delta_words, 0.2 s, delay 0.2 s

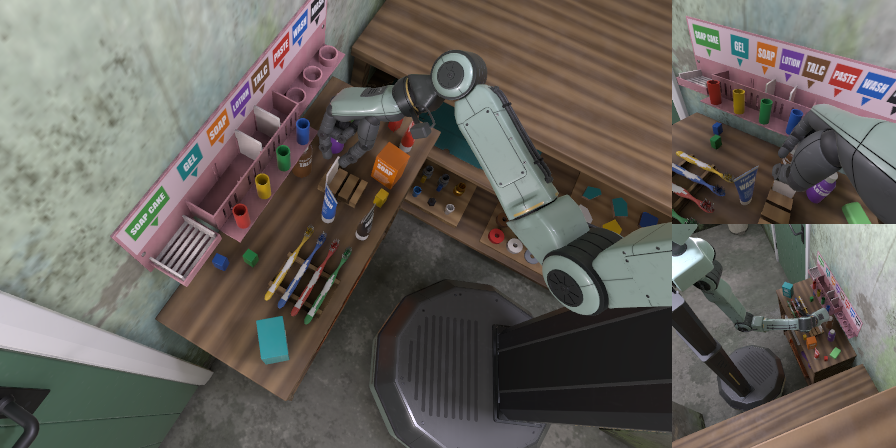R 55 747 432, -24 91 -32, -89 -7 46, 3, tips 19 40 148, 21 72 150, 8 52 89, -13 48 79. Camera 1654, 7 93 37, 100 -7 0

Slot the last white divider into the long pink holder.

R right 9 down 43 away 36 tipnear 5 cw 8 tipright 1 open 1t500500500i500500500m500500499r500501500
